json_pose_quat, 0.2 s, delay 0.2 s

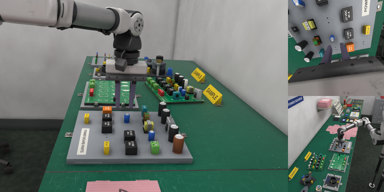R 674 -80 51, 0 0 -100, -100 0 0, 27. Base. Camera 620 -818 342, 14 93 -34, 99 -12 7
{"arm": {"position": [0.674, -0.080, 0.051], "rotation": [0.000, -0.706, 0.708, 0.002], "gripper": 0.027}, "base": [0.000, 0.000, 0.000]}

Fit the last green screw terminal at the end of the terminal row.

{"arm": {"position": [0.716, -0.199, 0.051], "rotation": [0.000, -0.706, 0.708, 0.000]}}
